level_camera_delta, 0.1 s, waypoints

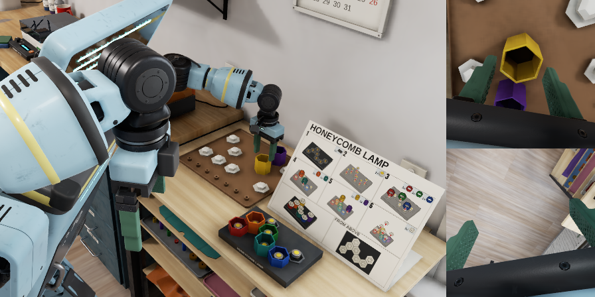R -90 428 476, 0 100 0, 15 0 99, 110. L 173 850 1256, 0 100 -1, -69 1 73, 56. Base. Camera 927, 2 55 83, 100 -4 0

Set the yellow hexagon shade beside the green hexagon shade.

R500500500500500500500 L500518500501500501500 B500500500
